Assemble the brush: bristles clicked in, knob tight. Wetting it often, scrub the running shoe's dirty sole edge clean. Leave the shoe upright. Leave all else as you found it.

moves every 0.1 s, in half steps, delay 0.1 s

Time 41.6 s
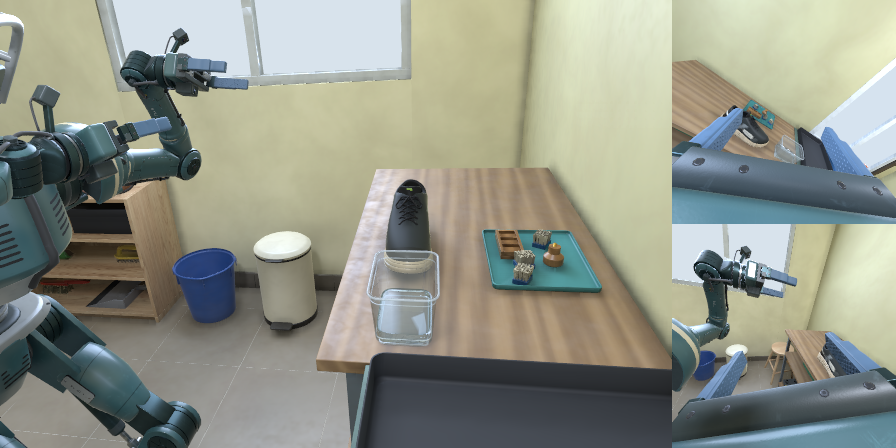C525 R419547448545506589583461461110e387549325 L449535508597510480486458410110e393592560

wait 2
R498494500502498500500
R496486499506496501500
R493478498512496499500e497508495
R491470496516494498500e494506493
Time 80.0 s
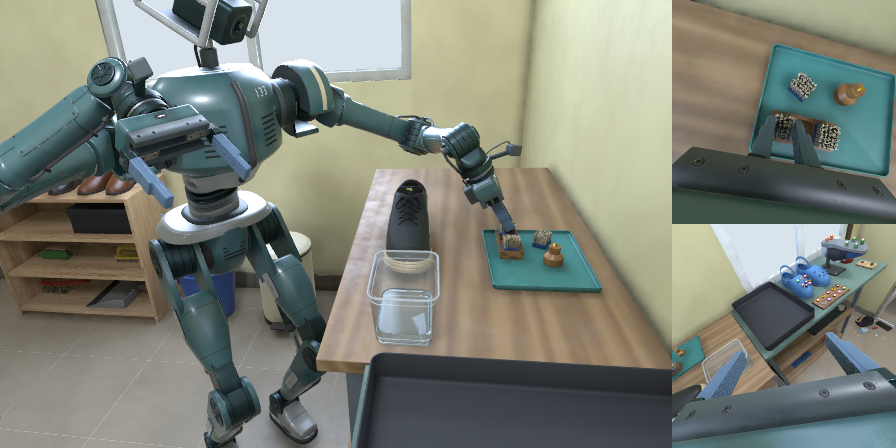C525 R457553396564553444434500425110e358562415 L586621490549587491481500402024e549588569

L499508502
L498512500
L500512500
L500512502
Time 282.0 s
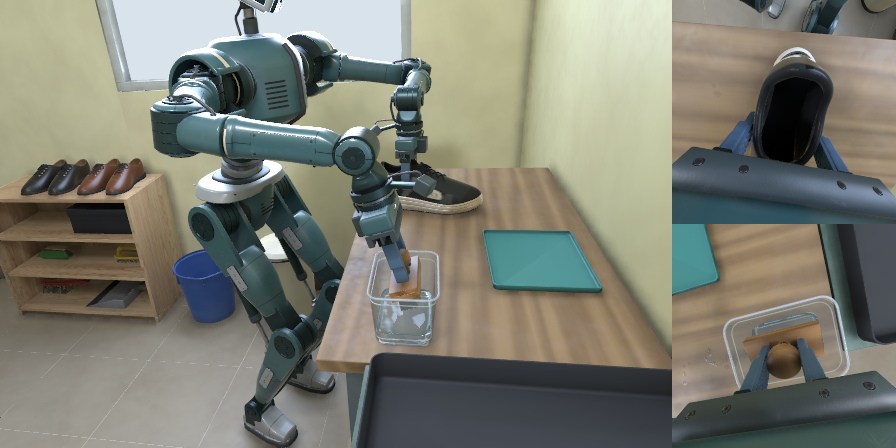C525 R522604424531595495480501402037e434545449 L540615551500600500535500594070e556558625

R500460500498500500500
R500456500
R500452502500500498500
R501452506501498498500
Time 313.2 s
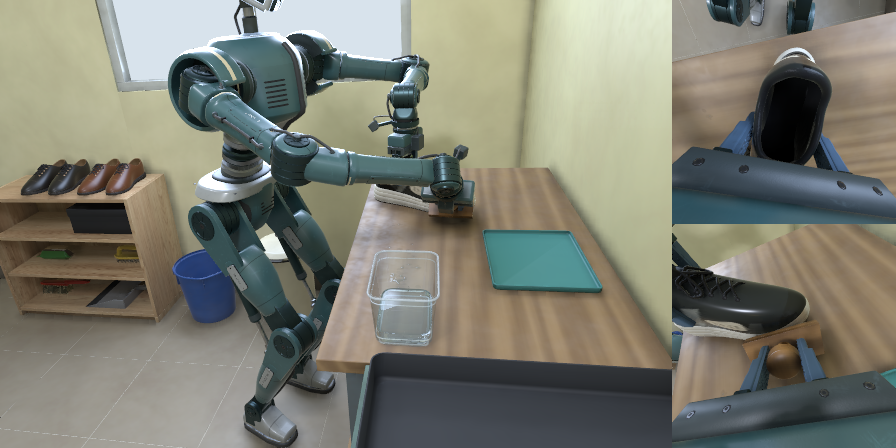C525 R565620521524563574594503466036e477570475 L539615557500600500558500581069e556557631

R516498500501502498500 L497502503500506502500
R465500515 L497502503502506501500
R432502525 L496502501502506500500
R419500530502498500500 L496502501502506500500
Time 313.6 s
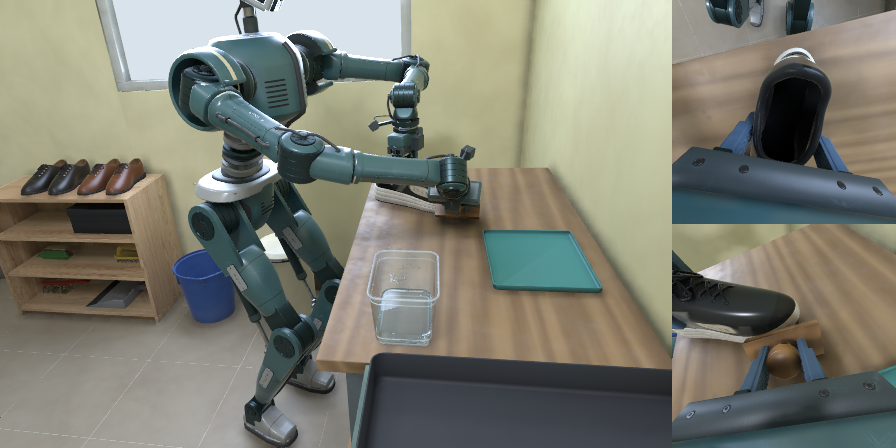C525 R563620522526563573594503465036e476570474 L539615558500600500560500580069e556557632

R429498530 L497502503500506502500
R490500509502496500500 L497502503500508502500
R555500489 L497502503
R578500481502496501500 L499502502500506502500
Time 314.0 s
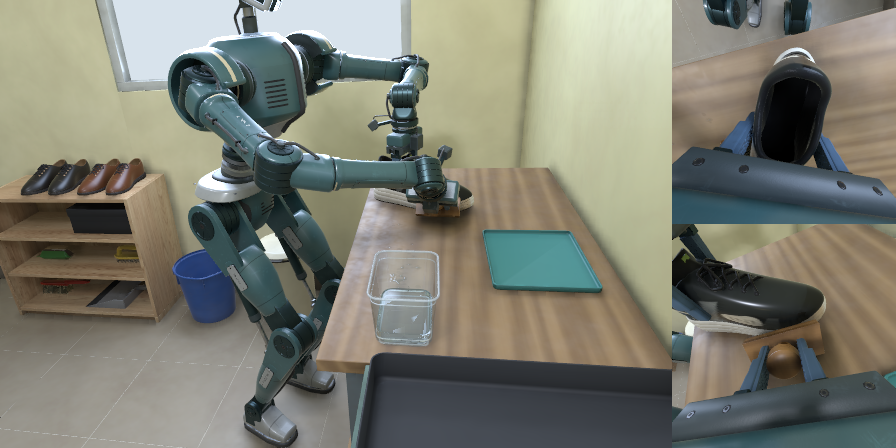C525 R559620523525562574594503466036e473571472 L538615558500600500561500579069e556557632

R574498484502498500500 L497502503
R565498486 L497502503502506500500
R524496498 L497502503502508500500
R472498513 L497502505
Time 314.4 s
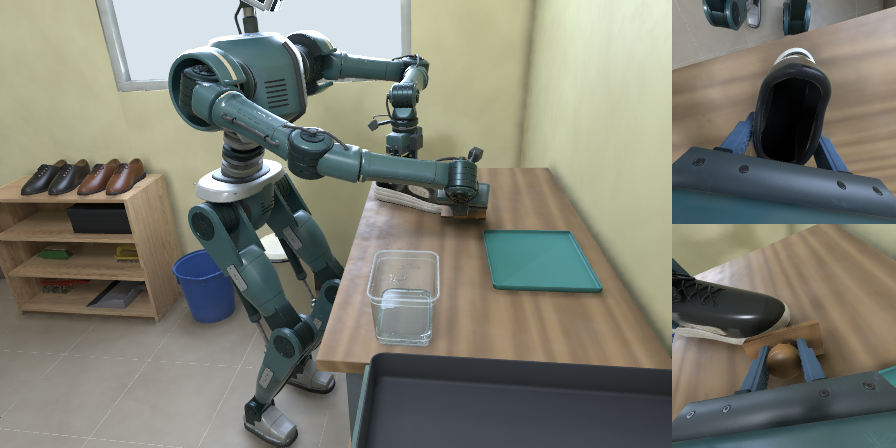C525 R571620519524562575594504467036e484570483 L538615559500600500562500578069e556557633

R442498523
R427498528504498499500e437506435 L499502502502506500500
R417498533 L499502504500508502500
R455498519 L499502504500508502500
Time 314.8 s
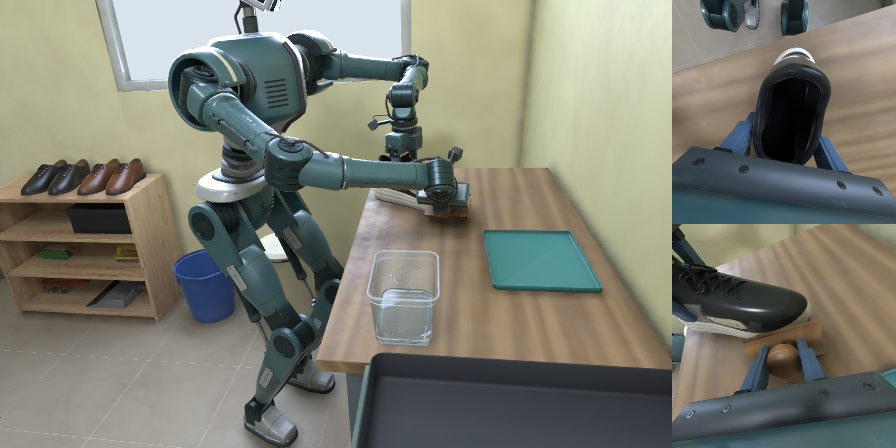C525 R556620524526561575594502465036e470571469 L538615560500600499565501576069e556557634

R524498498502494501500 L497502505502508500500
R570498485 L497502505502508500500
R575498486 L497502505
R569496487 L497502505502508500500
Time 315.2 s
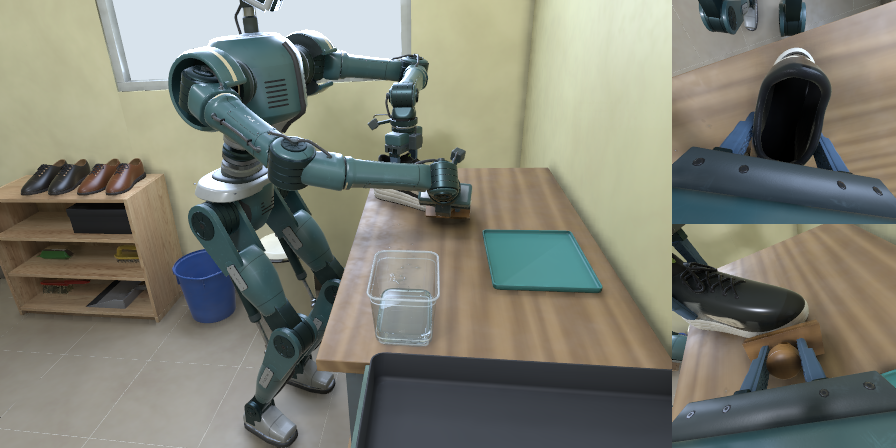C525 R565620521523560576595504468036e479571477 L538615561500600500566500575069e556556635

R548496492 L497502505502508500500
R499498506 L497502505500508500500
R457498519 L497502505500508500500
R434498525501498498500 L497502503502508500500
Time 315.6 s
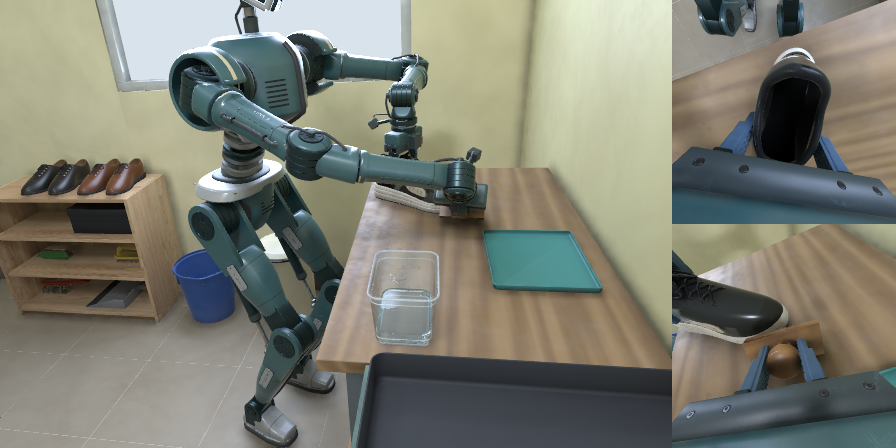C525 R568620520524561576594503467036e483570482 L538615561500600499568501573069e556556635

R421498532 L499502502502508500500
R425498531 L499502504500510502500
R479498515502494501500 L499502506500510502500
R546498495 L497502505502510500500
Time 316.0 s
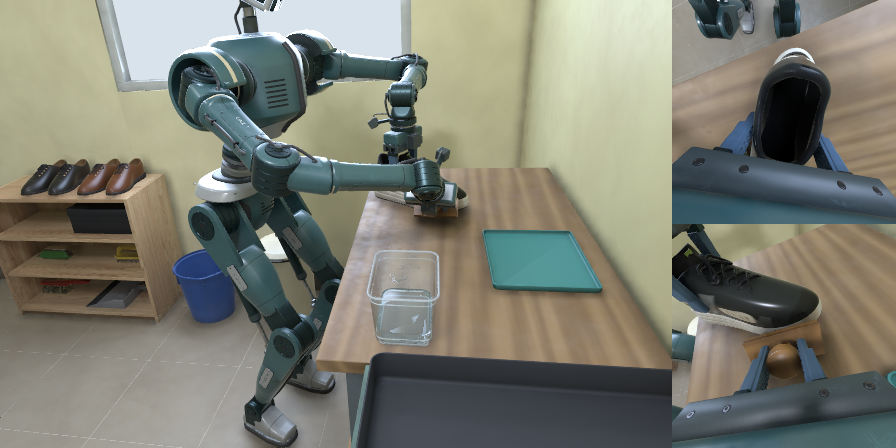C525 R553620524525560576594502467036e468572468 L538615562500600500570500571069e556556636

R577498485 L499502504
R577496485 L497502505500510500500
R566496490500498498500 L497502505500510500500
R521496503
